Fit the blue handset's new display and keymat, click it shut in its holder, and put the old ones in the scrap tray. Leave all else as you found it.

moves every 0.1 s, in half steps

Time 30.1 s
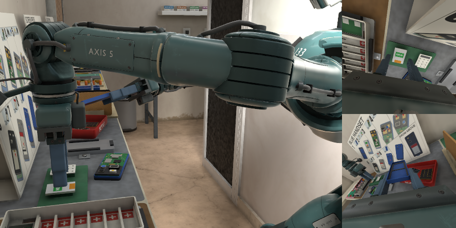C515 R459550469424513436443534575050e554546555 L454563380500600500474500597046e524514353

R543474532530462566500
R536480525522470551500
R525488516513480534500
R511494508507490517500
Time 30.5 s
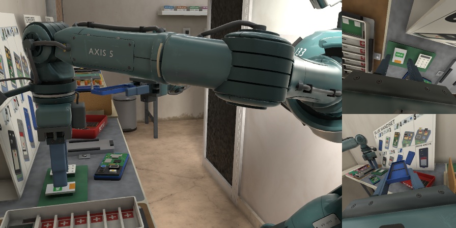C515 R466546474436499423423501564050e559539564 L454563380500600500474500597046e524514353

R503498504503496506500
R500500500
hold
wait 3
R498498498
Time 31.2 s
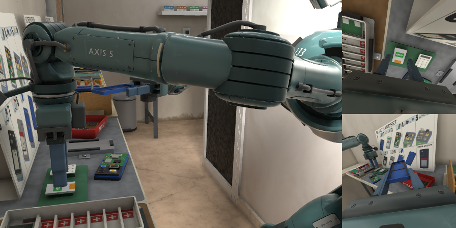C515 R467546474436499423423500564050e559538564 L454563380500600500474500597046e524514353

hold
hold
hold
L498508500
L498518500500502500500
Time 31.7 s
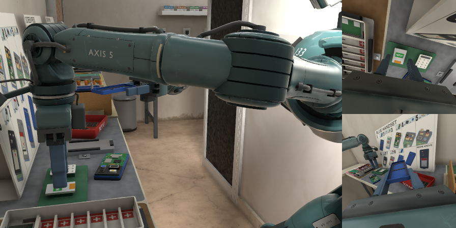C515 R466546474436499423423500564050e559538564 L454564380500600500474500597046e524514353

L498522498
L500520498
L500512500
hold
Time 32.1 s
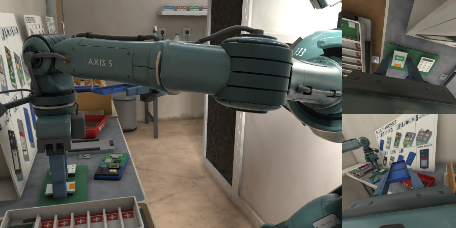C515 R466546474436499423423500564050e559538564 L454567380500600500475500597046e524515353

hold
L500500500500500500476
hold
hold
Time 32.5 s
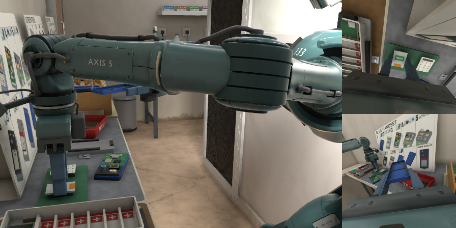C515 R466546474436499423423500564050e559538564 L454567380500600500475500597033e524515353

hold
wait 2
L500486502
L500472512500498500500
L503462544500490500500
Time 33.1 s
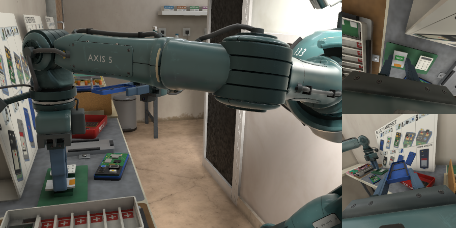C515 R466546474436499423423500564050e559538564 L454565381500600500474500597033e524515354

L503460574498484500500
L504460594500482500500e475464538
L505460600500480500500
L507458600500480500500
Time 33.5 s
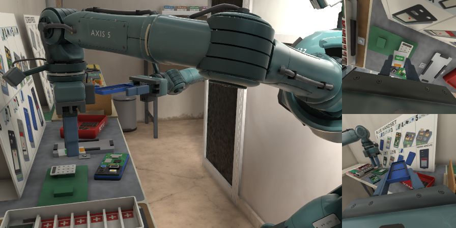C515 R466546474436499423423500564050e559538564 L455556399500600499462500593033e519508361

L507460600500480500500
L505460600502480500500
L505460600502480502500
L505460600502480502500e479464564
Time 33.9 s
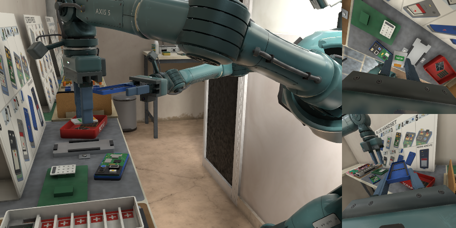C515 R466546474436499423423500564050e559538564 L456548420500600500449500586033e513502372

L505460600500480500500e481462574
L505462602500480500500e481468578
L506466604500480500500e484474581
L506478604500480502500e486480583
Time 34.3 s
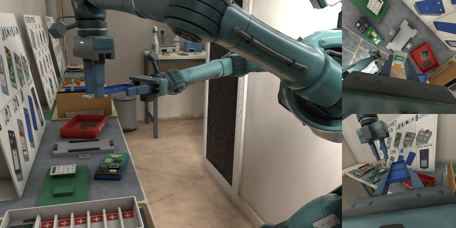C515 R466546474436499423423500564050e559538564 L457540441500600500437500578033e509495389

L506488606500480502500e489488585
L506496604502480500500e489494587
L504500596502482500500e492498584
L502510568500488502500
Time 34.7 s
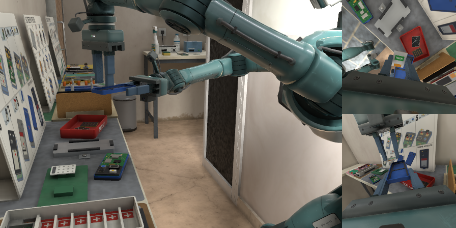C515 R466546474436499423423500564050e559538564 L458538463500600500426500568033e507493407

L502516538500494502500
L500512512
L500506502
hold
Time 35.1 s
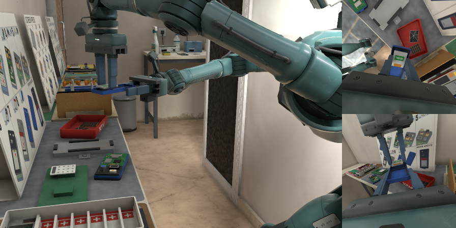C515 R466546474436499423423500564050e559538564 L458541468500600500425500566033e506494411

L500500500
hold
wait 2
L500502500
L500504500500498500500
